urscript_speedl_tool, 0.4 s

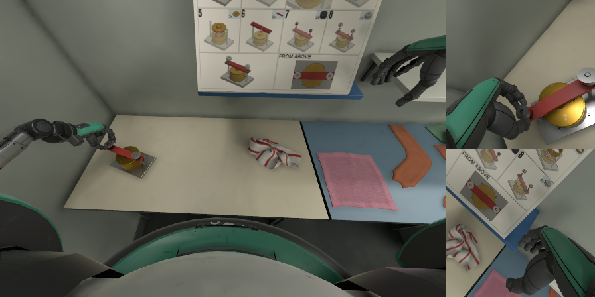R 394 237 325, -1 100 0, -14 0 99, 65, tips 15 7 124, 21 86 126, 4 86 125, -13 87 122, -28 89 109. L -472 534 379, -1 100 0, -33 -1 -95, 21, tips 14 -28 124, 23 -64 125, 5 -65 125, -10 -43 56, -22 -42 51. Base. Head 2 55. Camera 1431, 0 83 55, 100 0 0

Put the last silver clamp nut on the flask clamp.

speedl(in_tool([0.000, 0.000, 0.000, 0.00, 0.00, 0.00]), a=5) # right
rq_move(83) # right
set_thumb([0.000, 0.000, 0.000]) # right
set_index([0.000, 0.000, 0.000]) # right
set_middle([0.000, 0.000, 0.000]) # right
set_ring([0.000, 0.000, 0.000]) # right
set_little([0.000, 0.000, 0.000]) # right
speedl(in_tool([0.001, -0.001, 0.000, 0.02, 0.00, 0.92]), a=5) # left
rq_move(237) # left
set_thumb([0.000, 0.000, 0.000]) # left
set_index([0.000, 0.000, 0.000]) # left
set_middle([0.000, 0.000, 0.000]) # left
set_ring([0.000, 0.000, 0.000]) # left
set_little([0.000, 0.000, 0.000]) # left
set_base([0.000, 0.000, 0.000])
set_head([0.00, 0.00])
